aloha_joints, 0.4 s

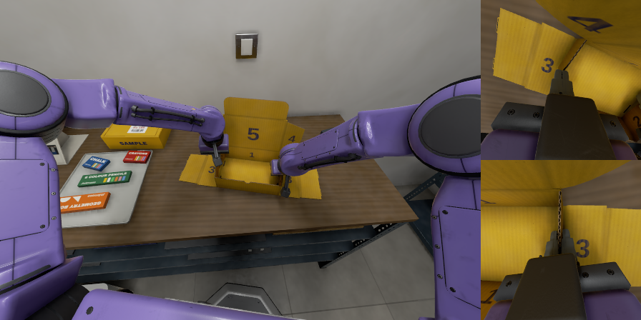R joints 135 -4 21 104 -73 -18 84, 561 -92 20, 47 5 -88, 15 -99 2, 8. L joints 130 20 36 97 -45 -58 77, 555 149 72, 20 3 -98, 16 -99 0, 0. Torso joints 717. Base. Head 7 49. Camera 121 9 581, 65 8 -76, 12 -99 0
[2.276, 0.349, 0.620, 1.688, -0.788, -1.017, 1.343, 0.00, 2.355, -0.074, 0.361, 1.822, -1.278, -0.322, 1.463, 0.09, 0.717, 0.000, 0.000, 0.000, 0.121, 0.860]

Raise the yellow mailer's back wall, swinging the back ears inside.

[2.330, 0.392, 0.606, 1.747, -0.770, -1.037, 1.337, 0.05, 2.338, -0.135, 0.311, 1.804, -1.377, -0.218, 1.540, 0.01, 0.716, 0.000, 0.000, 0.000, 0.121, 0.860]
